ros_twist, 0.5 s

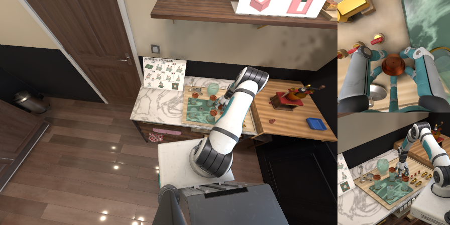R 533 -388 888, 0 0 -100, 100 0 0, 58, tips 0 -38 146, 35 -12 146, 21 29 146, -22 30 146, -36 -11 146. Base. Camera 9 176 1792, 50 -6 -86, -13 -99 0

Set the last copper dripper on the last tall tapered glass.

twist: {linear: {x: 0.000, y: 0.001, z: 0.000}, angular: {x: 0.00, y: 0.00, z: 0.00}}
gripper: {position: 0.038}
thumb: {thumb_x: 0.000, thumb_y: 0.027, thumb_z: -0.006}
index: {index_x: -0.031, index_y: 0.009, index_z: -0.009}
middle: {middle_x: -0.019, middle_y: -0.026, middle_z: -0.010}
ring: {ring_x: 0.019, ring_y: -0.027, ring_z: -0.008}
little: {little_x: 0.032, little_y: 0.009, little_z: -0.009}
cmd_vel: {linear: {x: 0.000, y: 0.000}, angular: {z: 0.000}}
